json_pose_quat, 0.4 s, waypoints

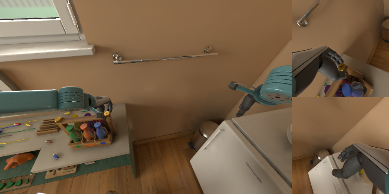R 467 -335 292, 0 0 -100, 77 -64 0, 40, tips 15 20 124, 21 74 126, 4 74 125. L 438 253 202, -1 0 -100, -99 10 1, 31, tips 15 -23 124, 21 -70 126, 4 -69 125. Base. Camera 126 12 644, 72 10 -69, 14 -99 0
{"right": {"position": [0.467, -0.335, 0.292], "rotation": [0.001, 0.905, 0.426, 0.001], "gripper": 0.040, "thumb": [0.015, 0.020, 0.124], "index": [0.021, 0.074, 0.126], "middle": [0.004, 0.074, 0.125]}, "left": {"position": [0.438, 0.253, 0.202], "rotation": [0.002, 0.671, -0.742, -0.005], "gripper": 0.031, "thumb": [0.015, -0.023, 0.124], "index": [0.021, -0.070, 0.126], "middle": [0.004, -0.069, 0.125]}, "base": [0.000, 0.000, 0.000]}

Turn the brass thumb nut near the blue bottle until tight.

{"right": {"position": [0.468, -0.336, 0.291], "thumb": [0.015, 0.019, 0.124], "index": [0.021, 0.075, 0.125], "middle": [0.004, 0.075, 0.125]}, "left": {"position": [0.442, 0.252, 0.202], "rotation": [0.000, 0.920, -0.391, -0.003], "gripper": 0.022, "thumb": [0.015, -0.028, 0.124], "index": [0.021, -0.064, 0.126], "middle": [0.004, -0.065, 0.125]}}
